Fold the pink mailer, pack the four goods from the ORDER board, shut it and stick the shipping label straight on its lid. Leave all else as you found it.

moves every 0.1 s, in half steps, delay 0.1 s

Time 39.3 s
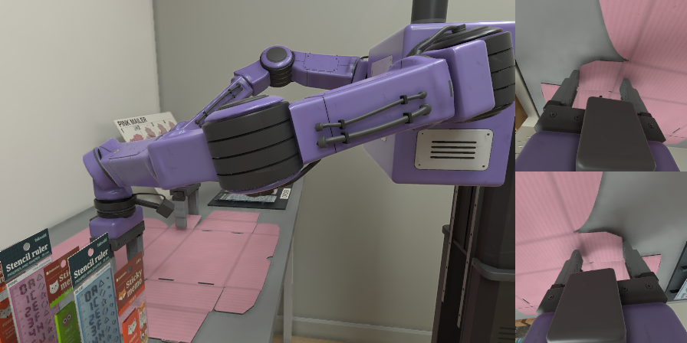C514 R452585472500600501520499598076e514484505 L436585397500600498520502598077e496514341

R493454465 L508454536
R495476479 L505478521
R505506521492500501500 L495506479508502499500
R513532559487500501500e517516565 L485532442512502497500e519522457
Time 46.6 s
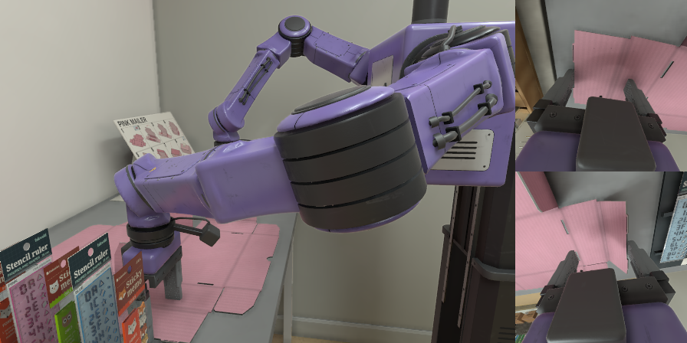C514 R479574473500600502521498598093e526464516 L459590373501600502521498598093e514514313

R516508576489500502500e543512576 L499498502
R519540589e535530578
R516576569
R509592529497500500500
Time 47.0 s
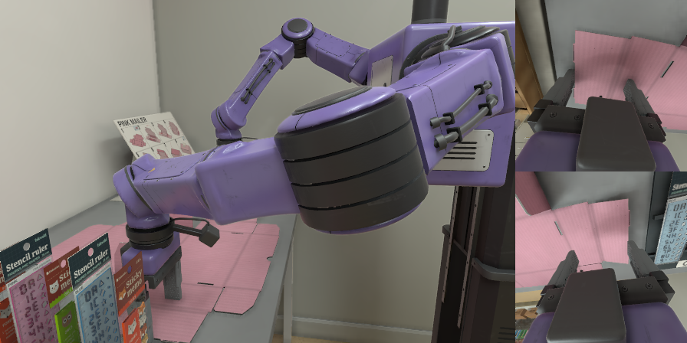C514 R481577484500600497521503598093e530468526 L459590374501600503521497598093e514513313

R500582500 L500502497
R496550482
R497520480 L502500501
R496502482 L502498507
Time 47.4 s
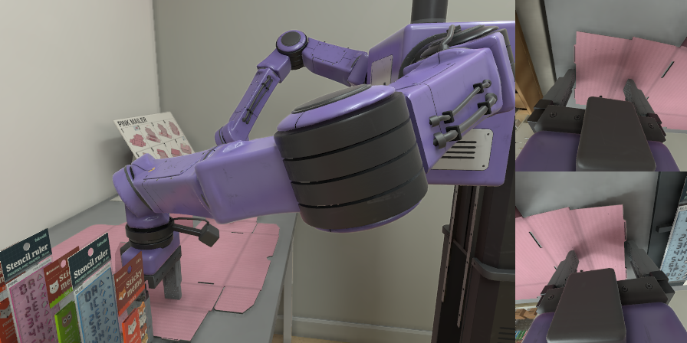C514 R482590485500600497521503598093e526474523 L458590373501600503521496598093e514513313

R496498482 L503498510
L501496508497500500500
R497500488 L501492508494500501500
L502474511
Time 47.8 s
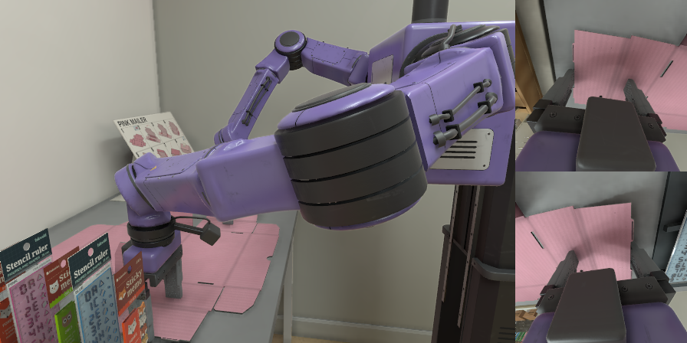C514 R481589483500600498521502598094e525474522 L459589374500600502520498598094e513513313

R497502490 L503456517497500500500
L506442529
R498502493 L508438540
L513442554e484490515
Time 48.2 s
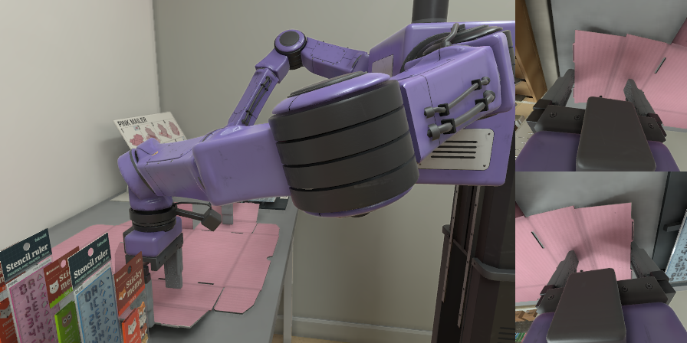C514 R481589483500600498521502598094e525473522 L459584375500600498520502598094e512511314

R498502496 L512452561
R498502499 L511470553
L506488529
R498500499 L495498474508502499500
